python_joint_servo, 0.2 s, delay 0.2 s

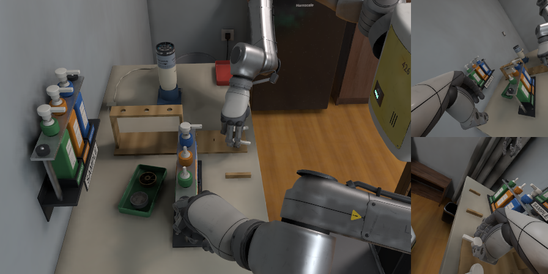R joints 83 66 -108 136 39 -27 45, 480 -96 835, 1 2 -100, 37 93 3, 16, tips 16 36 133, 25 69 135, 6 67 134, -11 43 68. L joints 84 106 -80 114 143 -30 -42, 588 393 1064, 30 -30 -91, -64 64 -42, 30, tips 15 -28 134, 26 -73 135, 7 -74 135, -11 -43 71. Torso joints 638. Base. Camera 575 807 1638, 0 -75 -66, -100 2 -2
right.servo_j([1.449, 1.159, -1.892, 2.369, 0.677, -0.466, 0.784])
right.gripper.move(0.016)
right.move_thumb(0.016, 0.036, 0.133)
right.move_index(0.025, 0.069, 0.135)
right.move_middle(0.006, 0.067, 0.134)
right.move_ring(-0.011, 0.043, 0.068)
left.servo_j([1.463, 1.843, -1.403, 1.984, 2.501, -0.529, -0.740])
left.gripper.move(0.030)
left.move_thumb(0.015, -0.028, 0.134)
left.move_index(0.026, -0.073, 0.135)
left.move_middle(0.007, -0.074, 0.135)
left.move_ring(-0.011, -0.043, 0.071)
torso.move(0.638)
base.move(0.000, 0.000, 0.000)

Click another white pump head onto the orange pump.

right.servo_j([1.642, 1.138, -1.905, 2.386, 0.881, -0.455, 0.750])
right.gripper.move(0.001)
right.move_thumb(0.018, 0.058, 0.124)
right.move_index(0.023, 0.056, 0.131)
right.move_middle(0.006, 0.057, 0.129)
right.move_ring(-0.011, 0.044, 0.063)
left.servo_j([1.463, 1.843, -1.403, 1.982, 2.503, -0.530, -0.742])
left.move_thumb(0.014, -0.027, 0.134)
